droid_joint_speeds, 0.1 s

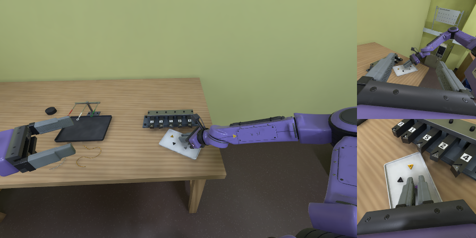R joints 109 54 45 115 31 19 58, 559 -144 27, 59 49 -64, 64 -77 0, 12. L joints 142 100 47 128 -4 -53 126, 420 191 311, 27 -96 -7, -96 -27 3, 94. Torso joints 699. Camera 130 -19 598, 69 -16 -71, -23 -97 0

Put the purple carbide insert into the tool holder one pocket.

[0.41, -0.23, -0.16, -0.01, 0.46, -0.03, -0.08, 1.00, 0.00, 0.00, 0.00, -0.01, 0.01, -0.01, 0.00, 0.00, 0.000]
